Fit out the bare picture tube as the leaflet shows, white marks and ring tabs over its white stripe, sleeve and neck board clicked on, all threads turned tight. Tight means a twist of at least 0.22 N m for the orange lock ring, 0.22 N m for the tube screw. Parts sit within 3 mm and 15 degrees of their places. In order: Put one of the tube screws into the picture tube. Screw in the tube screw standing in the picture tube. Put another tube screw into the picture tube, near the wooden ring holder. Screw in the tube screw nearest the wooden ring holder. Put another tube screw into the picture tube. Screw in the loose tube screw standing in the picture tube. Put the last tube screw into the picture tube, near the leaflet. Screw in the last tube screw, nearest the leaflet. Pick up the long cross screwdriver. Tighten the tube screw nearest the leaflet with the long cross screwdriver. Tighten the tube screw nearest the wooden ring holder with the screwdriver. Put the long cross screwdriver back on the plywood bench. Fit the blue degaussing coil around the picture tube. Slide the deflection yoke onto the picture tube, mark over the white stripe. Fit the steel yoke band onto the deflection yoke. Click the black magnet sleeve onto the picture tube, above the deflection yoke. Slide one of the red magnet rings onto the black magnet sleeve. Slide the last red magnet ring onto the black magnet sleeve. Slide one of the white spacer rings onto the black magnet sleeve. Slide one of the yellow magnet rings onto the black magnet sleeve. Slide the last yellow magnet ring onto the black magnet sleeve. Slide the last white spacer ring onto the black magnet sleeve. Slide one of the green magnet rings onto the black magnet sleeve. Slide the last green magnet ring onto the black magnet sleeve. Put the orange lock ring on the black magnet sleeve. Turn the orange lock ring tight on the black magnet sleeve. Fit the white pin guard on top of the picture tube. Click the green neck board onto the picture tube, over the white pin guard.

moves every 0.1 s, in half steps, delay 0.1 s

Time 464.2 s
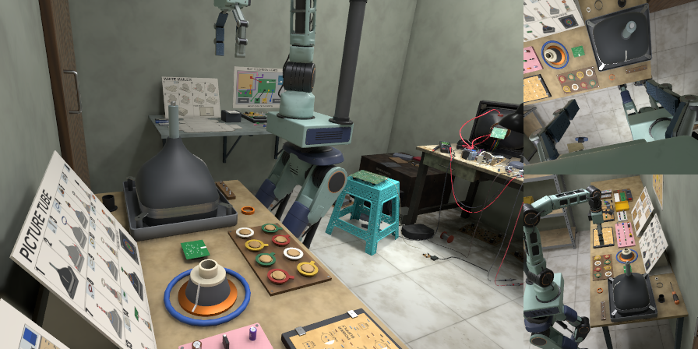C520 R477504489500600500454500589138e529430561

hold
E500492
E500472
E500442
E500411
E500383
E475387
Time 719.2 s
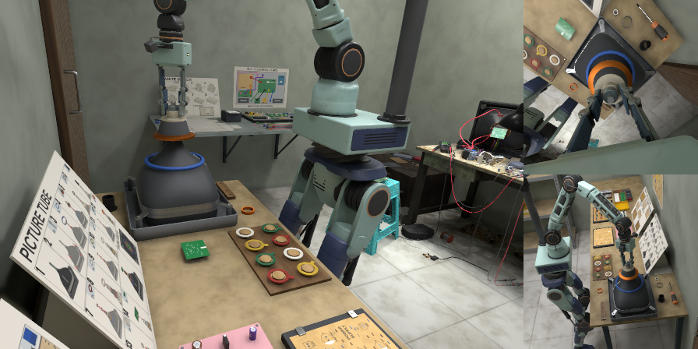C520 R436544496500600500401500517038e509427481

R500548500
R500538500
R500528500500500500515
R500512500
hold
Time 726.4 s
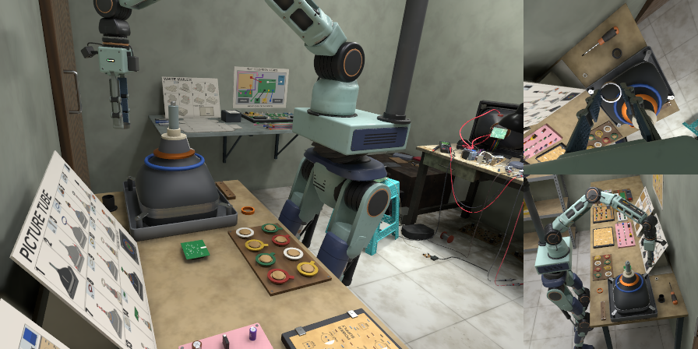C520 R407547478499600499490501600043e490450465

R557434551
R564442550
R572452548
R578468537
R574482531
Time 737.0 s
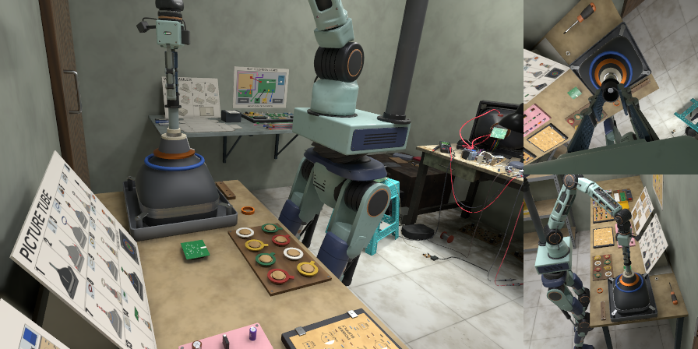C520 R436530496500600500491500600032e514427472

hold
R498504499
R500520500
R500538500
R500548500
R500550500
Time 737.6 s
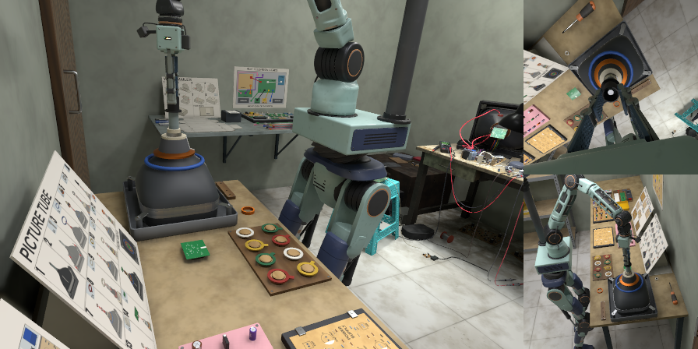C520 R436535496500600500491500600032e512429471

R498546499
R499538502
R500526500
R500518500
R498514499
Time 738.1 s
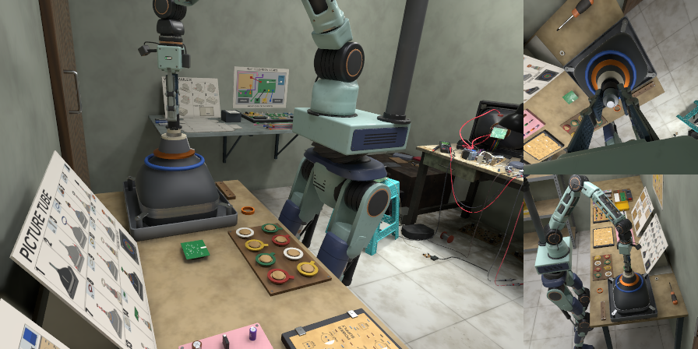C520 R436546496500600500491500600032e507432470

R498520499
R497520501
hold
hold
R497506501
R497496501
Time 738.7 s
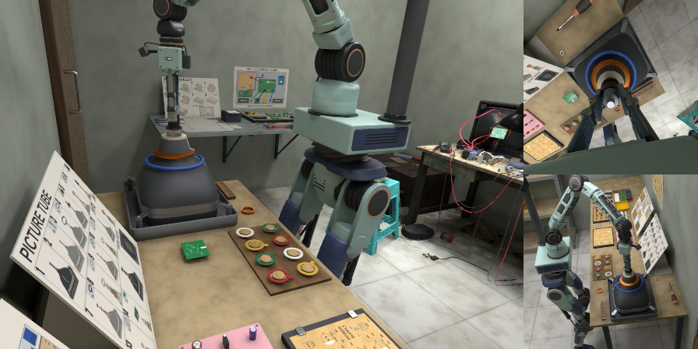C520 R436546496500600500491500600032e507432470

R497494501
hold
hold
R497496501
R497500501500500500516
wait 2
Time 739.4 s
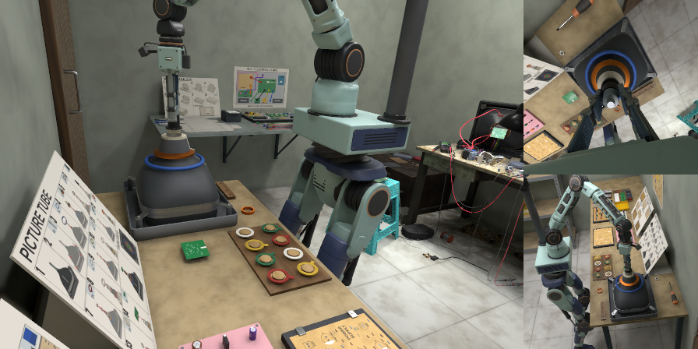C520 R436546496500600500491500600036e507432470

hold
hold
hold
R500484500
R503464499
R507444499e528482503
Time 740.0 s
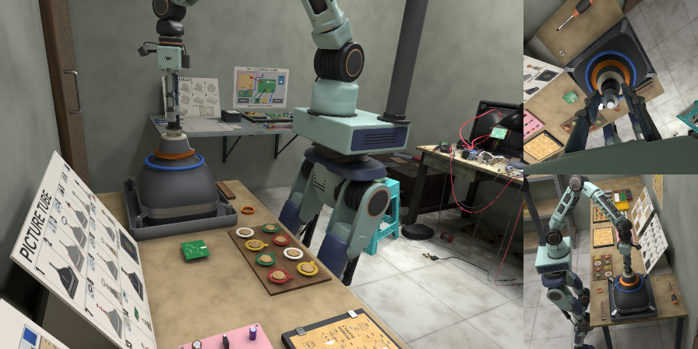C520 R436545496500600500491500600048e508432470

R513434500e536478505
R531444500
R546466503
R542490501
R527506500
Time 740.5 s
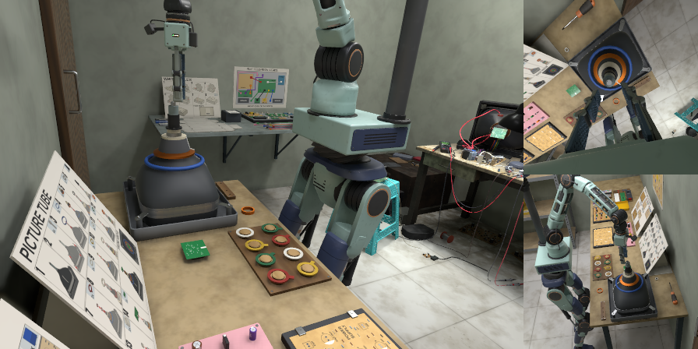C520 R442531496499600500491500600048e519424473

R511508501
hold
hold
hold
B499500500
B492500500
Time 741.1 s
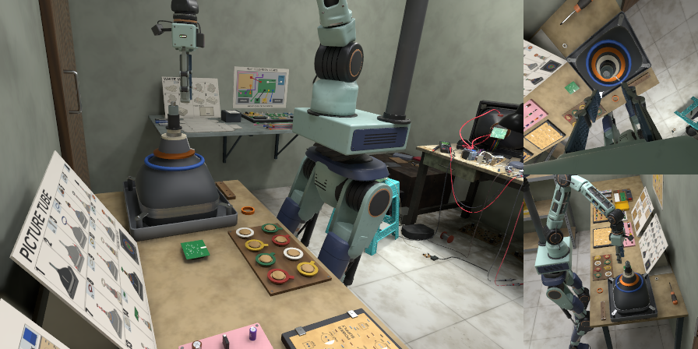C520 R446531497500600500491500600048e522423474

B479499500
B464498500
B452497501
R504498502 B446497501
B443497500
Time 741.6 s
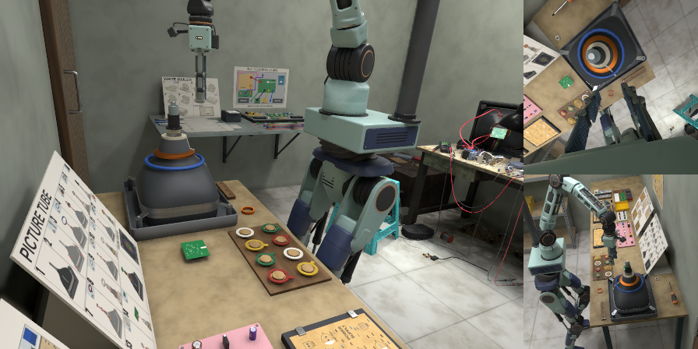C520 R458532504500600500491500600048e534423481

B445497500
B451498501
B462498501
B475499500
B489499500
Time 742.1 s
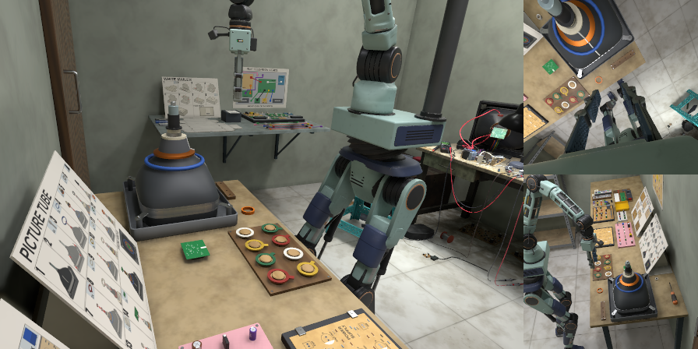C520 R483531517500600500491500600048e559423495

hold
hold
hold
hold
hold
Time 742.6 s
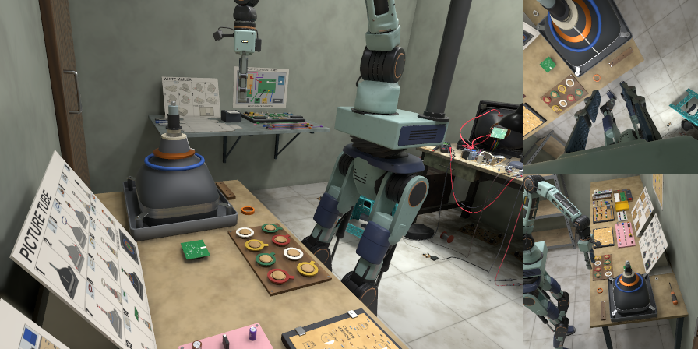C520 R485531519500600500491500600048e561423497

hold
R507514486500494500500
R516530468500486500500
R523546451500480500500
R531556439500476500500
R534564434500472500500
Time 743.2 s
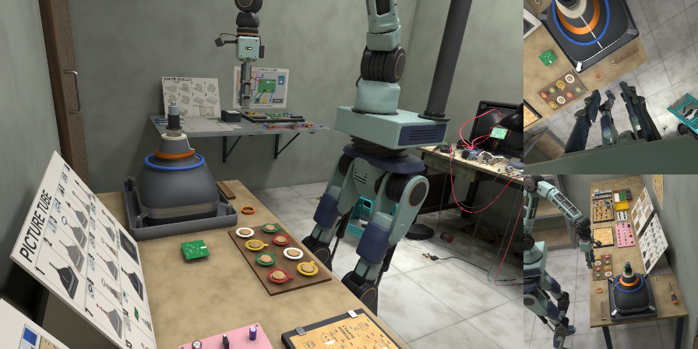C520 R488537512500600500482500598048e562423495

R535564432500472500507
R535564432500472500500
R532564433499472502500
R533566431497472501500e493518465
R535566432498472499500
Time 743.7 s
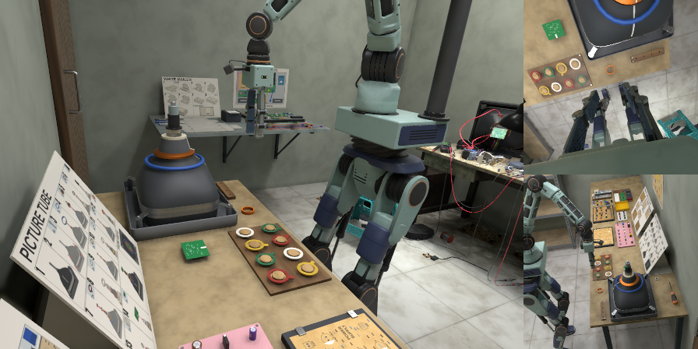C520 R498556494500600501456499590055e562426489

R535564432500472500500
R534564434499472502500
R534564434497472501500
R534564434498472499500
R532564433500472500500
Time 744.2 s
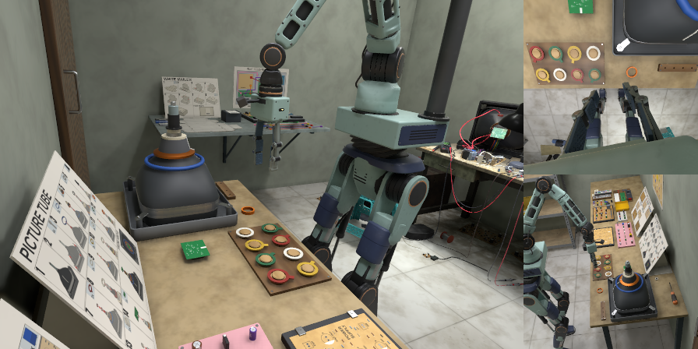C520 R507574475500600500434500575055e558433478

R532566433499472502500
R534566434497472501500
R533566436498472499500
R529562439498474499500
R528558445498478499500
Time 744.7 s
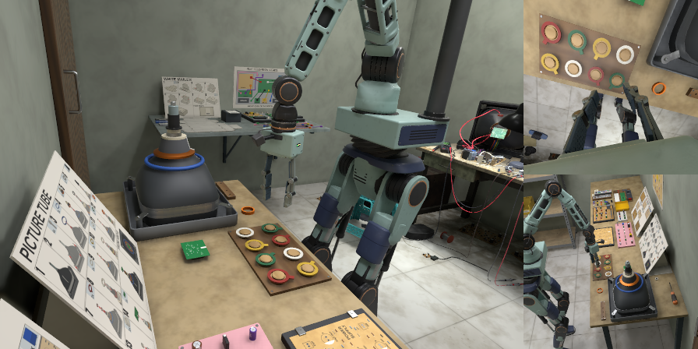C520 R516593457500600501416499554055e554444467

R520546461497482501500e497536471
R512530477499488502500e498524481
R506514488e496510494
Re495502502
R499500502498500499500
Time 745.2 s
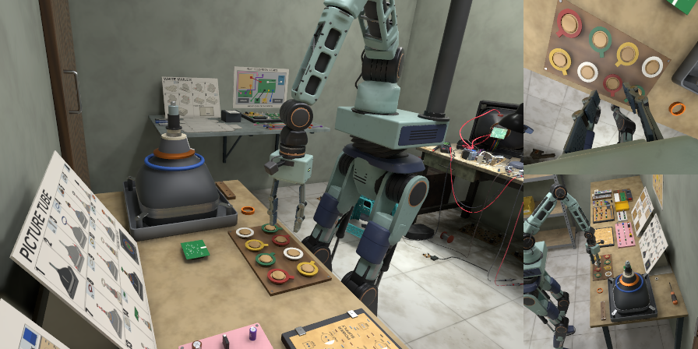C520 R521604447499600501409499541055e554453459

hold
hold
R496514500
R493530501500502500500
R493540501
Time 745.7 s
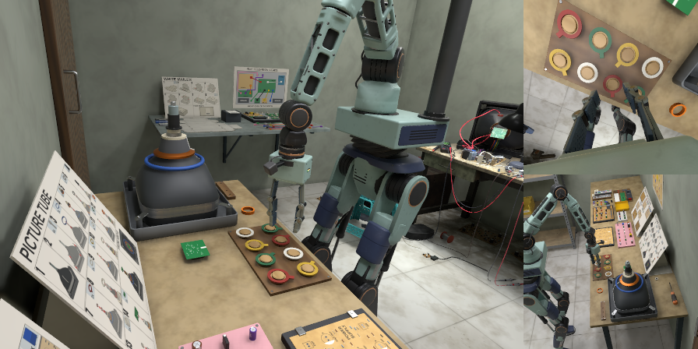C520 R521605447500600500409500541055e552453460

R494538499500502500500
R496532500
R497524501
R500512500
R502504501
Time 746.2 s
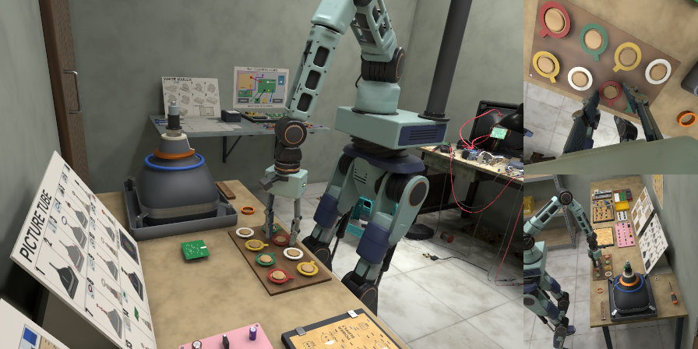C520 R519614447500600500410500543055e546461458

R500500500
R500500500500500500482
hold
hold
hold
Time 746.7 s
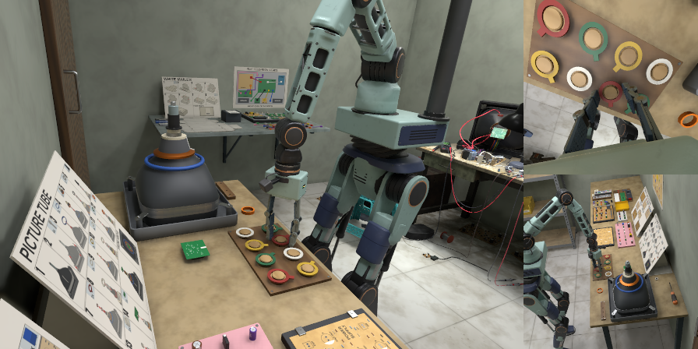C520 R520615447500600500410500543049e546462458

hold
hold
hold
hold
R496476503e515482501
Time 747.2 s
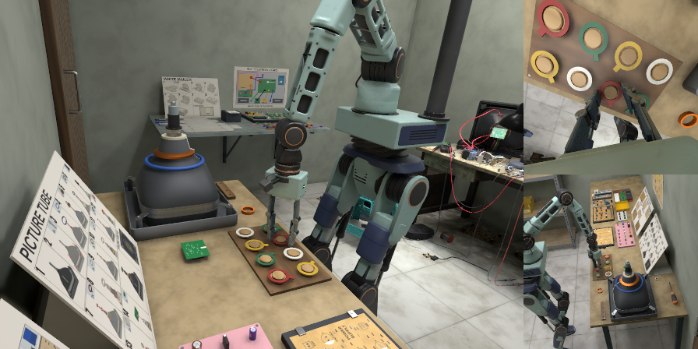C520 R520615447500600500410500543047e546462458

R491450504500502500500
R477430515500506500500
R458420526500508500500
R448418532500510500500
R444418534500510500500
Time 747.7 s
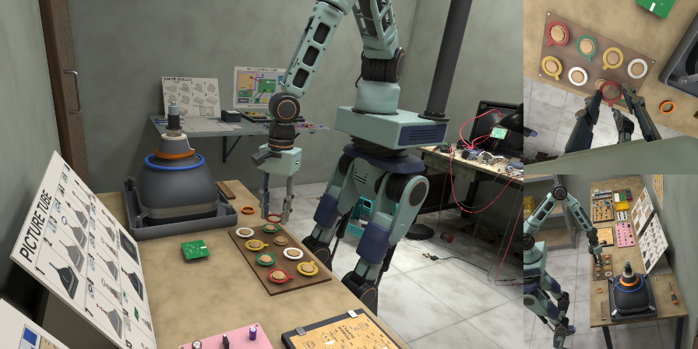C520 R513598451500600499412500547047e551451463

R442418535501510498500
R439420536503510499500e512470524
R438422538502510501500e511474522
R436422537502510501500
R435422539500510500500
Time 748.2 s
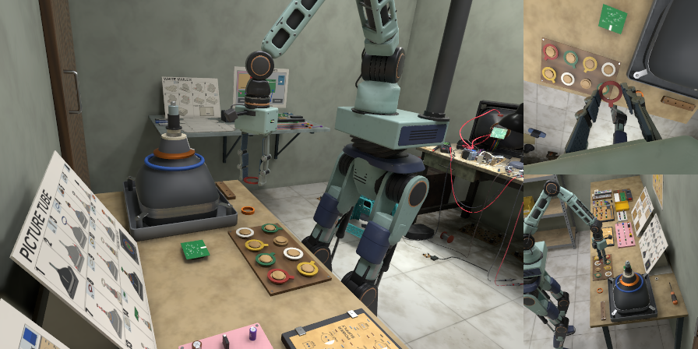C520 R496575461499600500417500555047e553440472

R434424538500510500500
R434426538500510500500
R435428539502510501500
R433426540502510501500
R432428541500510500500
